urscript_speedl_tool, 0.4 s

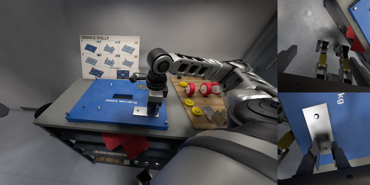R 60 321 261, 0 100 0, 10 0 99, 36. L -327 149 80, 0 100 0, 83 0 56, 110. Base. Head -34 42. Camera 1257, 0 67 74, 100 0 0

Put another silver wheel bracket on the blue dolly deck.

speedl(in_tool([0.000, 0.000, 0.010, 0.00, 0.00, 0.00]), a=5) # right
rq_move(255) # right
speedl(in_tool([0.000, 0.000, 0.000, 0.00, 0.00, 0.00]), a=5) # left
rq_move(0) # left
set_base([0.000, 0.000, 0.000])
set_head([0.00, 0.00])
